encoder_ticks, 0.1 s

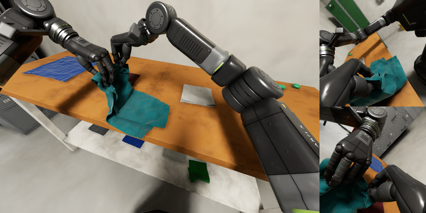R joints 112 15 -69 66 94 -58 -6, 658 61 1031, 18 29 -94, 50 80 34, 0, tips 16 41 125, 19 55 126, 4 50 126, -13 47 122, -27 49 110. L joints 111 25 -66 54 130 -103 -67, 561 109 1009, -9 -20 -98, 38 90 -22, 0, tips 8 -47 121, 20 -53 126, 3 -59 127, -13 -47 121, -28 -50 109. Torso joints 137. Head -10 30. Camera 205 -15 1213, 71 -15 -69, -16 -99 4
3328,2221,1262,2798,3119,1388,1975,0,16,41,125,19,55,126,4,50,126,-13,47,122,-27,49,110,3315,2336,1298,2666,3532,875,1289,0,8,-47,121,20,-53,126,3,-59,127,-13,-47,121,-28,-50,109,137,1937,2386

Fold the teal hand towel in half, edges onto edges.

3325,2213,1260,2791,3116,1392,1974,0,20,75,107,20,34,117,5,41,121,-13,47,122,-27,49,109,3312,2339,1298,2664,3531,872,1283,0,18,-69,110,20,-34,117,4,-46,121,-13,-47,121,-27,-50,109,137,1935,2387
